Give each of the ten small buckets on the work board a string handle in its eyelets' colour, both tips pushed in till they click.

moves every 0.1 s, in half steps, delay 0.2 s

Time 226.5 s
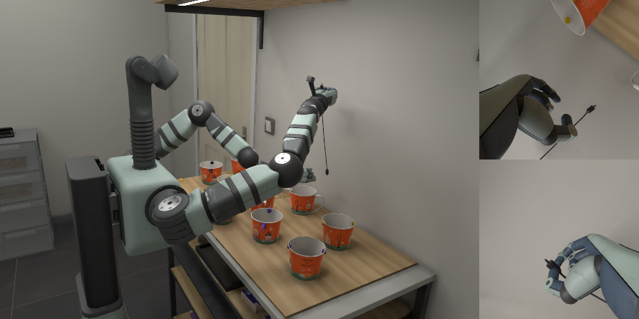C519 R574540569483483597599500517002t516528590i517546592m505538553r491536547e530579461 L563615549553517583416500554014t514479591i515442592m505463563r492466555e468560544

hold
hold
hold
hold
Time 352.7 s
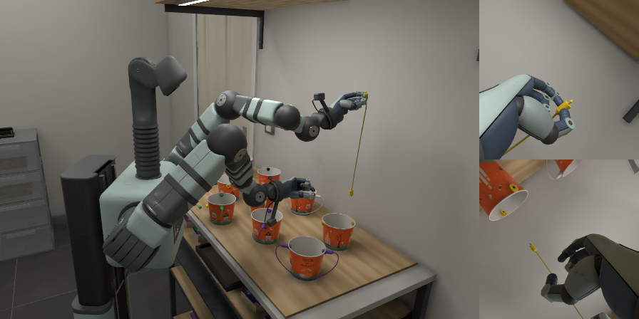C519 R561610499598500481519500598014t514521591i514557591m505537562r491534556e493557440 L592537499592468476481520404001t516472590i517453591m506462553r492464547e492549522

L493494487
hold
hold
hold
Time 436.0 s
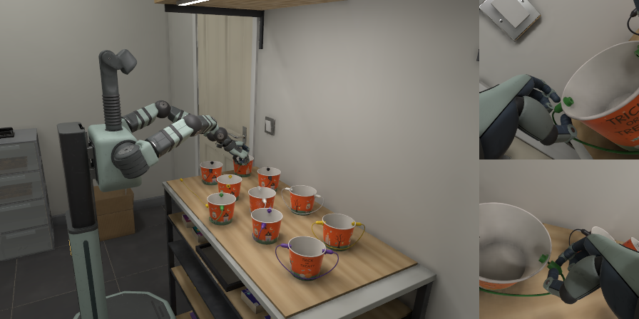C519 R506649666506597523598499478001t516528590i516546592m506538553r491536547e451585604 L507650701541591494410540481013t514479590i514442591m505463562r492466555e401586696

L502498501516512499500
hold
hold
L497498496t500499500i500502500
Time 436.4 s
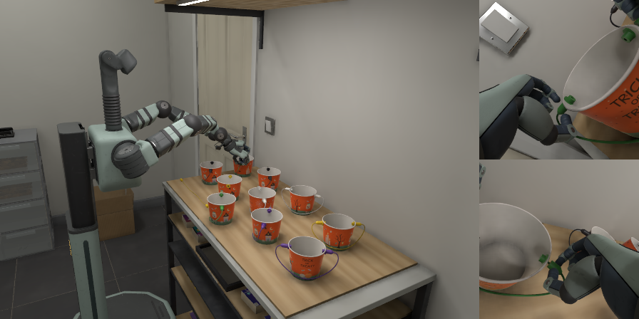C519 R506649666506597523598499478001t516528590i516546592m506538553r491536547e451585604 L509650703542591505409542501013t514479590i514442591m505463562r492466555e402586694

Lt501496500i501505500
hold
Lt500496500i500505500
Lt500498500i500505500
Lt500498500i500505500
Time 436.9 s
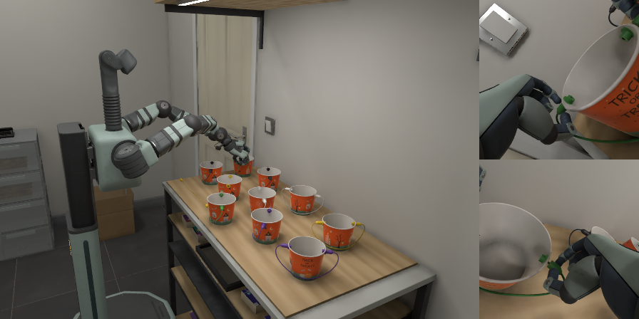C519 R506649666506597523598499478001t516528590i516546592m506538553r491536547e451585604 L509650702542591505409542502010t514477590i515445592m505463562r492466555e402586694

Rt501516491i504484488 Lt500498500i500505500
Lt500497500i501505500
Lt500499500i500499500
Lt501496498i501505497m500500499r500500499
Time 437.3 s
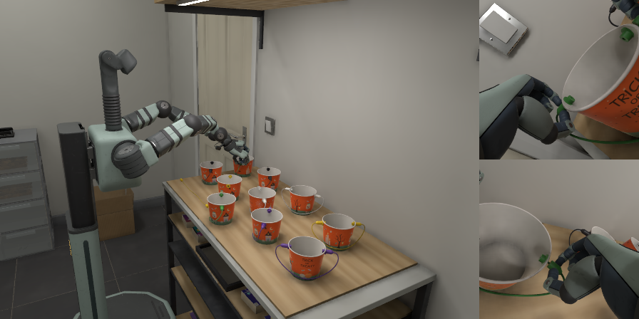C519 R506649666506597523598499478001t516528590i516546592m506538553r491536547e451585604 L509650703542591505409542502003t514473590i515451592m506463562r492466555e402586694

Lt501490494i502511492m500500497r500500497
Lt502485491i503516489
Li502515490m500500497
Lt501485492i501516490m500500497r500500498
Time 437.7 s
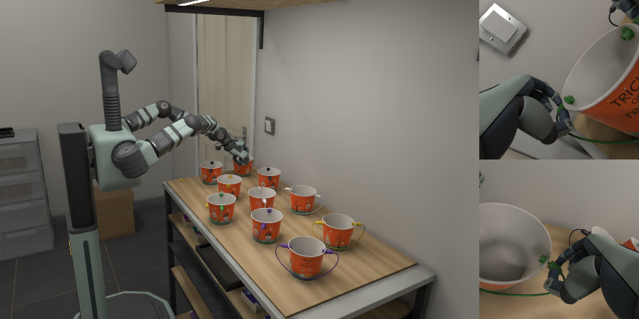C519 R506649666506597523598499478001t516528590i516546592m506538553r491536547e451585604 L509650703542591505409542502001t515472590i517453591m506463560r492466554e402586694

Lt502485492r500500498
Lm500500497r500500498
Lr500500498
R500498496499500502500 L499498497499500497500
R500498496500498513500 L497498496498500486500m500500498r500499498
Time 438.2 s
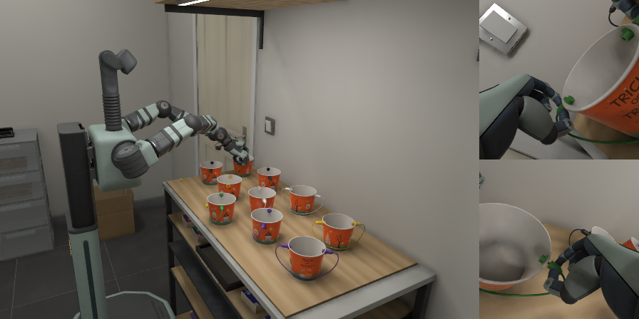C519 R506649666506597523598499478001t516528590i516546592m506538553r491536547e451585604 L509650702542591505409542502001t515472590i516453592m506463556r492466551e402586694

R501500498500494527500 L496498496500500478500
R503500499501492534500 L498500495500500496500
R500500500502492532500 L501498494502502514500i503516489m500499499r500499499
R498498499501494507500 L500498491501502503500
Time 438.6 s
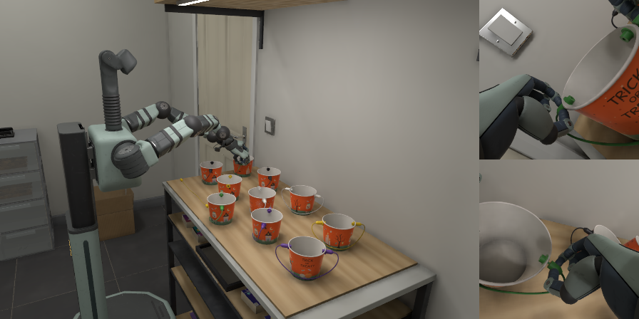C519 R506649666496597523598509480001t515528590i516546592m506538553r491536547e451586604 L509650702550587504413550501001t514472590i516453592m506463554r492465549e401588696

R494498499498496481500 L496498489498500486500
R493496501499498466500 L496500489499500497500
R493498501498498463500 L499498488502502514500
R494498499498500463500 L500498487500502504500
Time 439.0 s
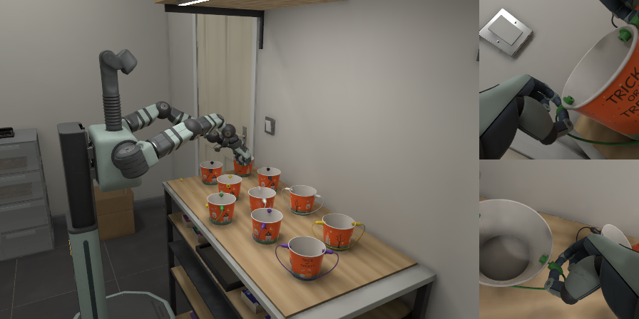C519 R507649667489597522597515483001t515528590i516546592m506538553r491536547e450589606 L509650702550587504413550501001t514472590i515453592m506462553r492465548e401588696

R496498500498500468500 L500498487498500486500e494520513
R494498504500498491500 L498500490499500497500
R496500504502498514500 L499500493500502518500
R498500499503500517500 L502498487502502519500
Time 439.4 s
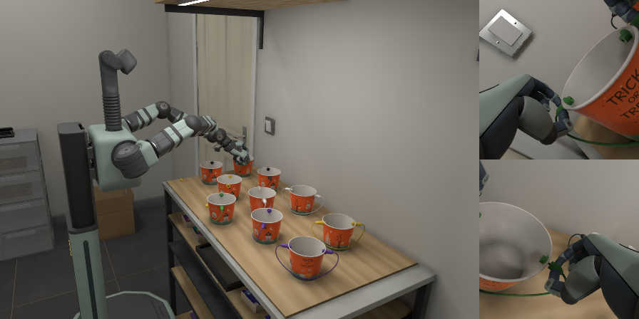C519 R507649666512597520598491483001t514528590i516546592m506538553r491536547e451585604 L509650702550587504413550501001t514472590i515453592m506462553r492464548e400588697

R499498497503500508500
L499498488
hold
R494498504501498503500 L498500490499500497500
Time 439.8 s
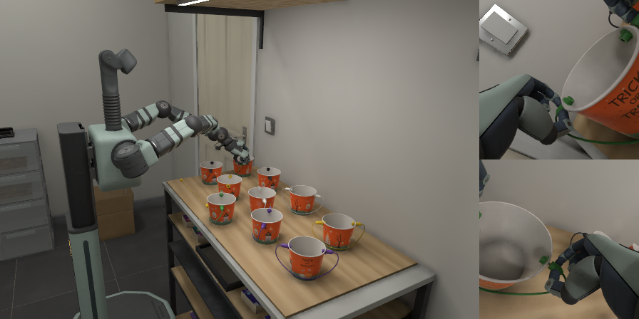C519 R507649666505598521599499484001t514528590i516546592m506538553r491536547e451586603 L509650702542590505409542502001t514472590i515453592m506462553r492464548e402586695

R496500503502498514500 L499500488500500487500
R499500502503498526500 L498498486499502479500
R498502504505498534500 L498498486500502496500
R497502505504496531500e475542532 L501500485500502513500
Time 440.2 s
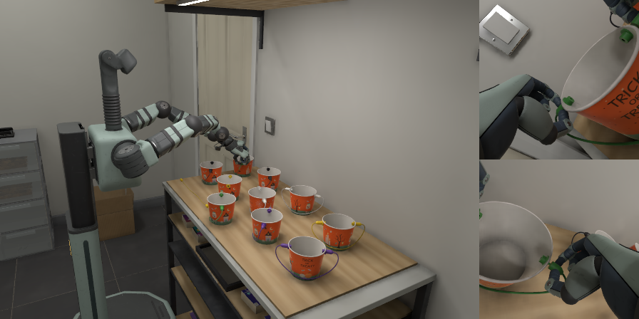C519 R507649667500598522599503484001t514528590i516546592m506538553r491536547e452586603 L509650702546589505411546501001t514472590i515453592m506462553r492464548e401587696

R496500504503496508500 L502498483500502504500
R492498503501498480500 L499498479498502486500
R491496504499498466500 L497500479500502496500
R490498506498498463500 L499498479500502513500
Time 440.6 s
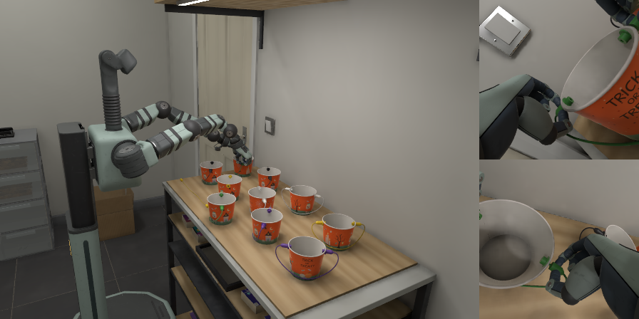C519 R507650667483596523597520486001t513528590i516546592m506538553r491536547e449591607 L509650702546589505411546501001t513471590i515453592m506462553r492464548e401587696

R491498504498498463500t506516492 L502498479500502504500
R491498504501498467500 L501498480500502487500t505484491r500499499
R495498506502500492500 L497502483499502497500
R496500507503500517500 L499500484500502518500
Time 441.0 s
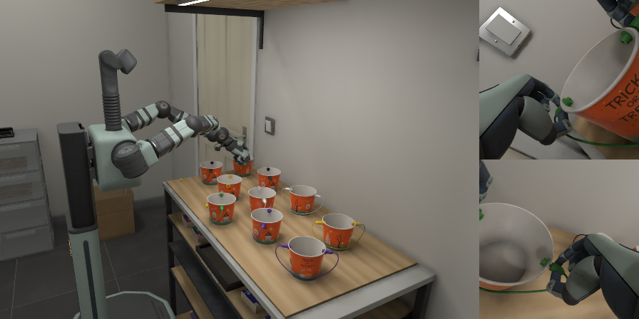C519 R507649667507597522599496486001t512528590i516546592m506538553r491536547e452585603 L509649702547588505412547501001t512471590i515453592m506462553r492464548e401587696

R497500505502498519500 L503498481499502520500
L504498479500502509500
hold
hold
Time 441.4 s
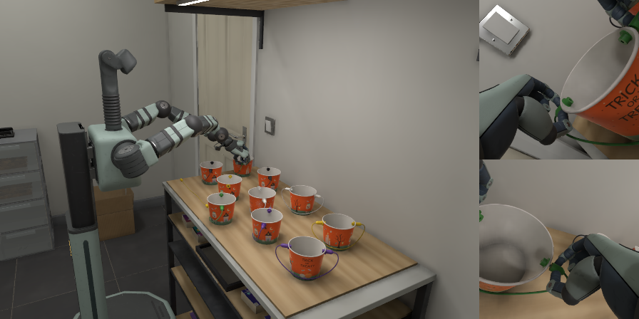C519 R507649668505597522599499486001t512528590i516546592m506538553r491536547e452586603 L508650702543590505410543501001t513471590i515453592m506462553r492464547e402586695

hold
hold
hold
Rt508516492
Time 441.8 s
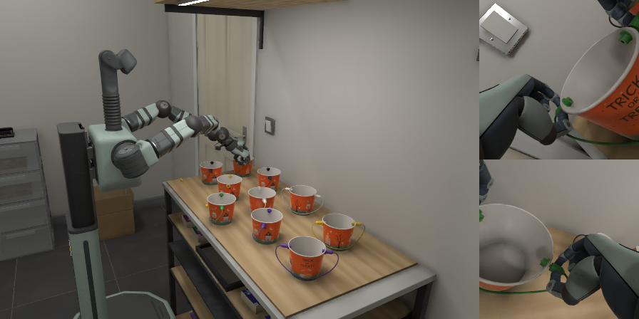C519 R507649668504597522599499486001t512528590i516546592m506538553r491536547e452586603 L508650702542591505409542501001t513471590i515453592m506462553r492464547e402586695

Re485498512
R493500505502500505500 L498500481500504496500
R493500505502502519500 L498500481498504481500t506484491
R497502505503504530500 L498500481498502481500
R497504505504506536500e474556538 L501502480500502504500
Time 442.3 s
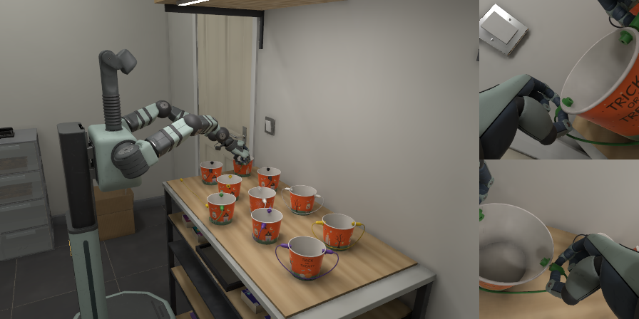C519 R507649667503597522599501486001t512528590i516546592m506538553r491536547e451584603 L508650702543590505410543501001t513471590i515453592m506462553r492464547e402586695

R495502506504504524500 L502500479500502513500
R491498504500500496500 L501498476500502496500
R488498505498498472500 L498498477499502488500
R487498504498498463500t504517491i504485489 L499500479499504506500
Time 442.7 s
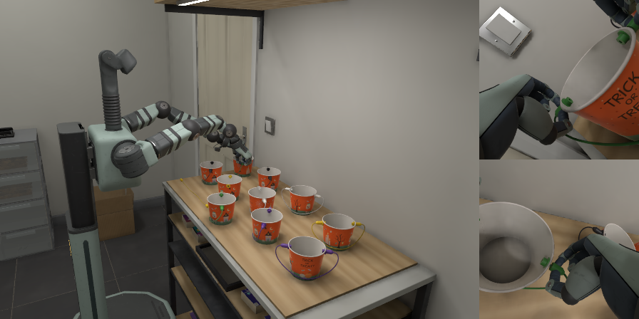C519 R507650668483596524596521482002t513528590i516546592m506538553r491536547e448592608 L508650702546589505411546501001t513471590i515453592m506462553r492464547e401586695

R489498504498498463500 L500498478500504513500
R492498503498498463500 L501498476500504496500
R494498504501498476500 L498500481499502488500
R494498508503498504500 L498502486500502504500
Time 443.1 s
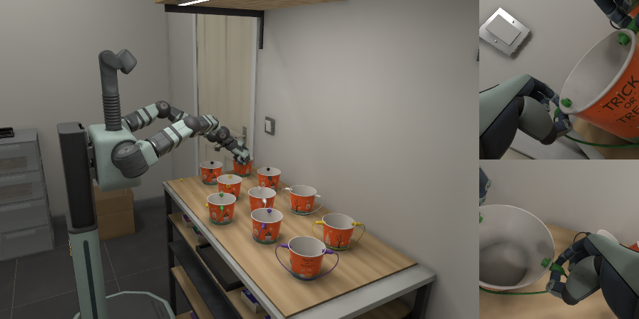C519 R507649668504597523598500482001t512528590i516546592m506538553r491536547e450586605 L508650702545589505411545501001t513471590i515453592m506462553r492464547e401586695

R495500506502500519500 L501500485502502519500
R496500503502498514500 L503498481501502516500
hold
hold
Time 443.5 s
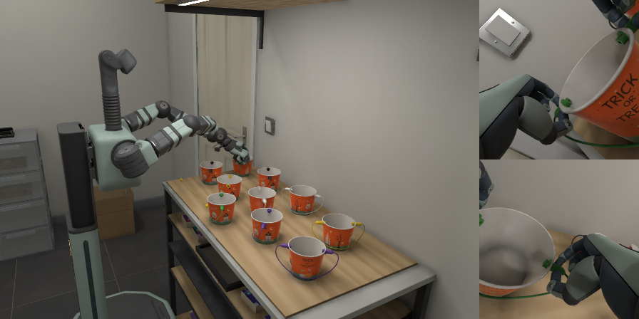C519 R507649668507597523598497482001t511528590i516546592m506538553r491536547e450586605 L508650702544589505410544501001t514471590i515453592m506462553r492464547e402586695

hold
R496500504502502514500
R496500504502502523500 L500500482
R494500504501502507500
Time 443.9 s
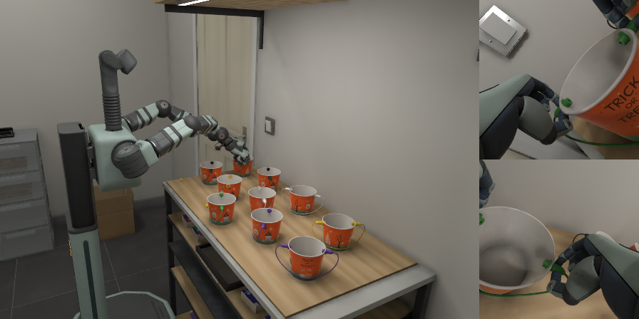C519 R507649668505597523598499483001t511528590i516546592m506538553r491536547e450586604 L508650701542591505409542501001t514471590i515453592m506462553r492464547e402585694

R491500504498502481500
R492498503497500465500
R491498504498500468500
R494498504502500492500 Lt506485491i504515489
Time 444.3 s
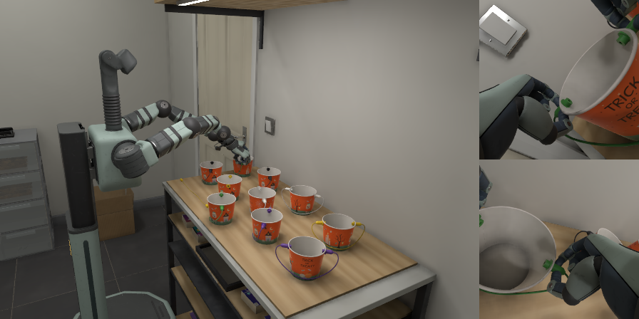C519 R507649668499597523598506480001t511528590i516546592m506538553r491536547e449588606 L508650701542591505409542501001t514471590i515453592m506462553r492464547e402585694

R496498504504498515500
R498498504503498517500
hold
L500500482
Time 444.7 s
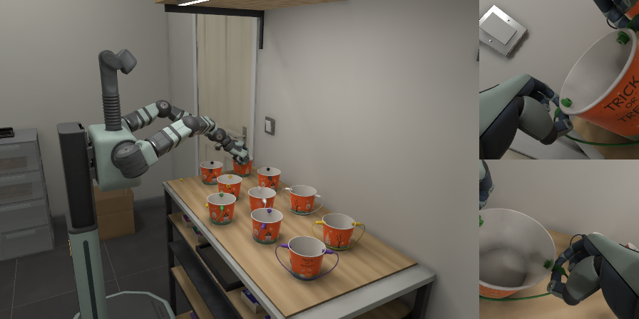C519 R507649668509597522598495480001t511528590i516546592m506538553r491536547e449587606 L508650701542591505409542501001t514471590i515453592m506462553r492464547e402585694

hold
hold
R494500499 L501498485
R496498496500500500500 L499498488500500500500
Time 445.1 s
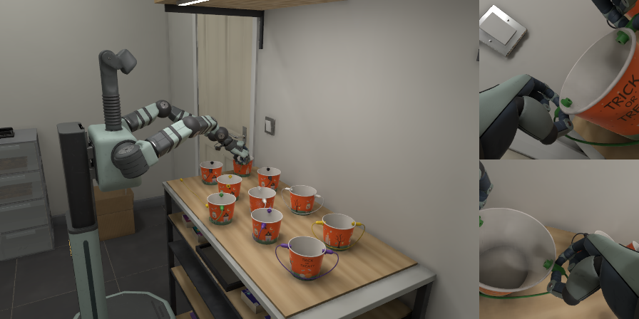C519 R507649668506597522598499480001t511528590i516546592m506538553r491536547e449587606 L508650701542591505409542501001t514471590i515453592m506462553r492464547e402585694

R498498495 L499498493
R498498495 L498496495t504488494i503512492
Lt501496499i501504498
Lt499500500i500499500
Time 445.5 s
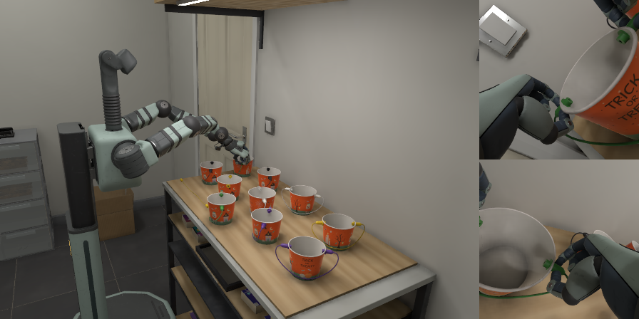C519 R507649668506597522598499480001t511528590i516546592m506538553r491536547e449587606 L508650701542591505409542501001t515471590i515453592m506462553r492464547e402585694

Lt499501500
Rt506517491 L500498496
Lt501501499i500500499
Lt501503499i500498499
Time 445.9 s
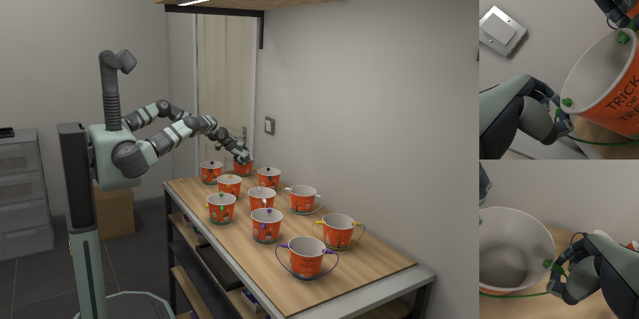C519 R507649668506597522598499480001t512528590i516546592m506538553r491536547e449587605 L508650701542591505409542501003t514473591i515451593m506462553r492464547e402585694

Lt500507500i499491499m500501503r500501502
Lt500510502i499488499m500501506r500502505
Lt500505500m500502506r500502505
Lt500501500i500497500m500500505r500502505
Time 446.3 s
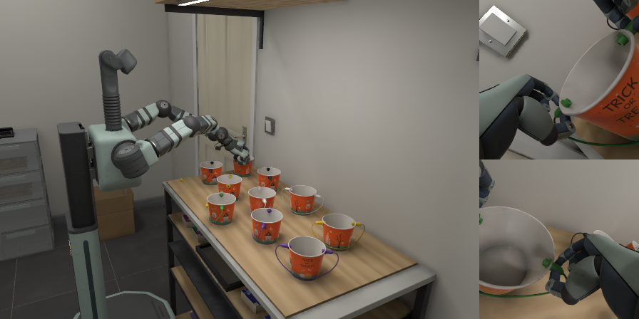C519 R507649668506597522598499480001t513528590i516546592m506538553r491536547e449587605 L509650701542591505409542501006t515475590i515450592m506462553r492464547e402585694

Lt500497499i500501500m500500504r500501504
Lt500497500i500502500
Lt500498500i500502500
Lr500500501
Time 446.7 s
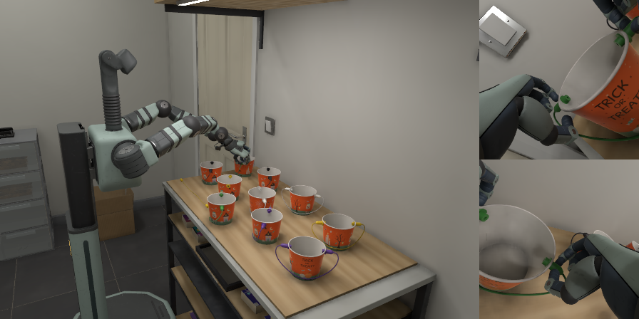C519 R507649668506597522598499480001t514528590i516546592m506538553r491536547e449587605 L508650701542591505409542501016t514481590i514440591m506463561r492467554e402585694

hold
L507498504503502499500
L514496507505502498500
L512496504504502500500
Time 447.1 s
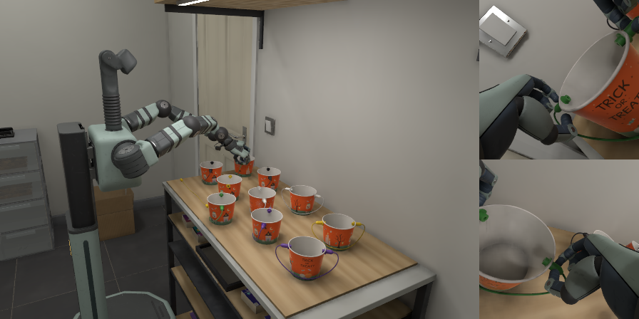C519 R507649668506597522598499480001t514528590i516546592m506538553r491536547e449587605 L509650701542591505409542501013t514479590i514442591m506463562r492467555e402585694

hold
hold
hold
hold
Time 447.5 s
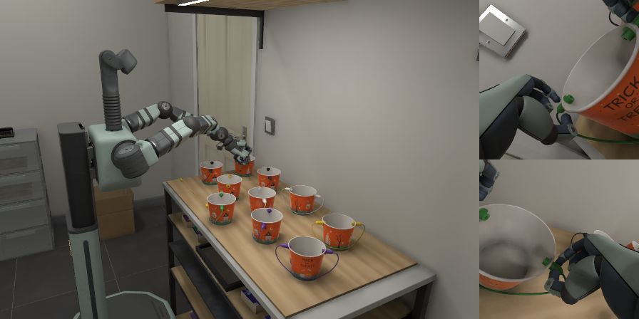C519 R507649668506597522598499480001t515528590i516546592m506538553r491536547e449587605 L511650702542591506409542503013t514479590i514442591m506463562r492467555e404586693

L504500497
L505500498t500499500i500501500
L504500497t500496500i500505500
hold
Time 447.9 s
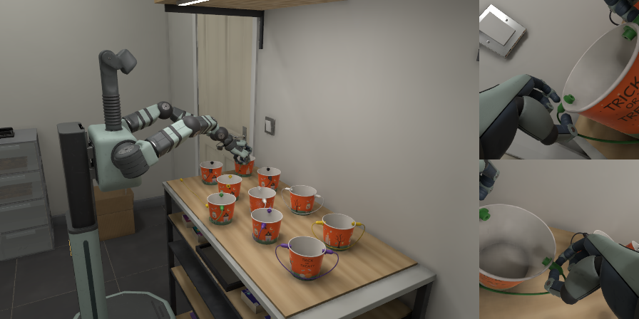C519 R507649668506597522598499480001t515528590i516546592m506538553r491536547e449587605 L511650702542591506409542503013t514479590i514442591m506463562r492467555e404587693

Lt500496500i500505500
Li500505500
Rt502516491 Lt500498500i500505500
Lt500498500i501505500
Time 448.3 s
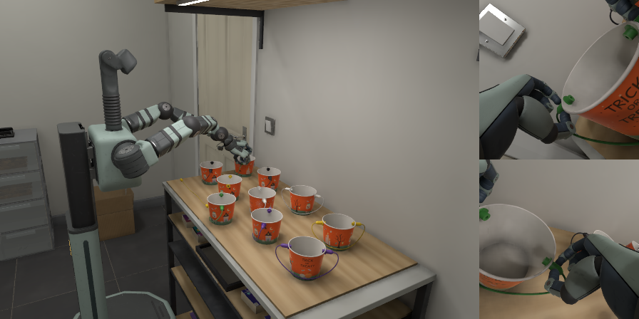C519 R507649668506597522598499480001t515528590i516546592m506538553r491536547e449587605 L512650702542590506409542503006t514475590i515448591m506463562r492467555e405587692

Lt500498500i501505500
Lt500501500i500501500
Lt501496497i501505496m500500499r500500499
Lt501489494i502510493m500500497r500500498
Lt502484491i503514490r500500497
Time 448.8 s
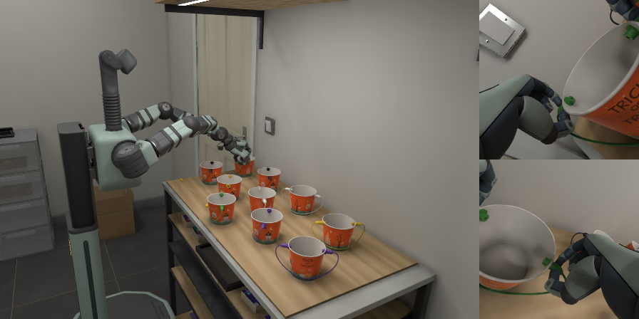C519 R507649668506597522598499480001t514528590i516546592m506538553r491536547e449587605 L512650702542590506409542503002t514473591i516452592m506463562r492467555e405587692

Lt502485492i503514491m500500497
Lt502484492i503515491m500500497r500500498
Lr500500498
Li503515490m500500497r500500498
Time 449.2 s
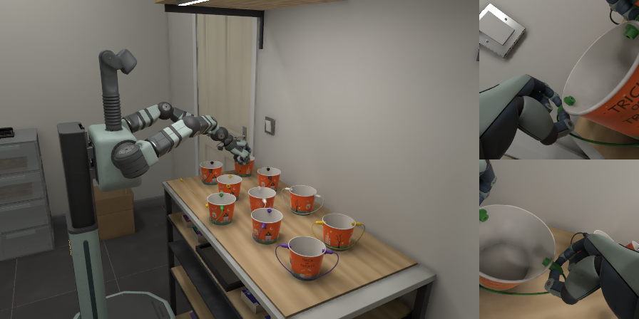C519 R507649668506597522598499480001t514528590i516546592m506538553r491536547e449587605 L512650703542590506409542503002t515473590i516453591m506463558r492467552e405587693

Lt502483491r500500498
hold
Lm500500498r500499498
hold
R498498495501500503500e496500504 L499498497501500498500
R500500496503500513500e495504506 L498500495498500486500m500499499r500499499
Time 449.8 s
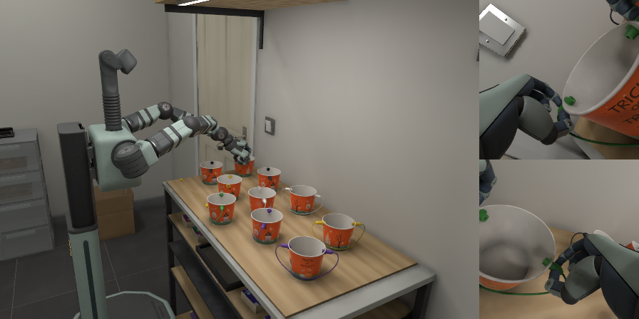C519 R507649668506597522598499480001t514528590i516546592m506538553r491536547e449587605 L512650703542590506409542503001t515472590i516453592m506463554r492466549e405587693

R499500497503500526500 L496500494496500473500
R500502500505502534500 L494500495495500466500
R500502500507500535500 L496498494496500469500e487544525
R499500502507500535500e493548519 L498498490498500490500i503516488r500499499
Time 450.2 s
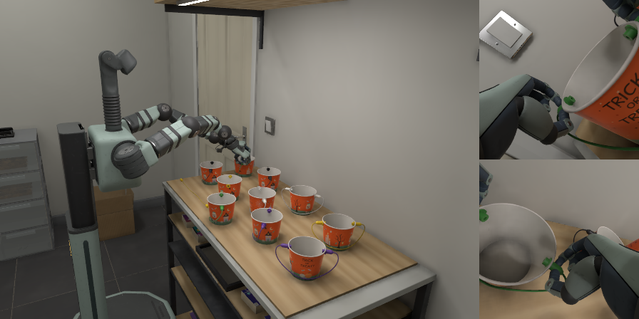C519 R507649668494597524597511480001t514528590i516546592m506538553r491536547e448587606 L512650702553585505415553502001t514472590i516453592m506462553r492465548e403590695

R497498501506498532500 L500498487503502517500
R495498497502498510500 L502496483504502531500
R495498497497500483500e496480498 L503496481504502536500
R493498501496500469500 L502498483506502537500
